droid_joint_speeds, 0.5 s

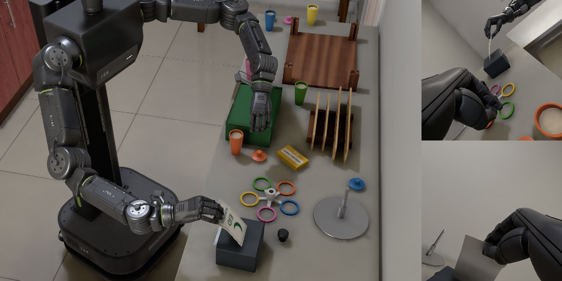R joints 44 35 -22 57 -45 39 100, 714 -276 157, 63 60 -50, 50 18 85, 0, tips 13 36 104, 17 44 105, 3 46 105, -10 45 101, -23 41 91. L joints 83 39 -88 83 109 -38 -27, 609 71 135, 9 -25 -96, -49 83 -26, 0, tips 8 -36 100, 18 -39 104, 3 -43 106, -11 -42 102, -23 -44 92. Torso joints 711. Base. Camera 1225 -1033 1257, -42 60 -68, 82 57 0

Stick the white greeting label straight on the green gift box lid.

[0.05, 0.04, -0.05, 0.04, -0.02, -0.04, 0.09, 1.00, 0.000, 0.000, 0.000, 0.000, 0.000, 0.000, 0.000, 0.000, 0.000, 0.000, 0.000, 0.000, 0.000, 0.000, 0.000, 0.00, 0.00, 0.00, 0.00, 0.00, 0.00, 0.00, 1.00, 0.000, 0.000, 0.000, 0.000, 0.000, 0.000, 0.000, 0.000, 0.000, 0.000, 0.000, 0.000, 0.000, 0.000, 0.000, 0.000, 0.000, 0.000, 0.000]
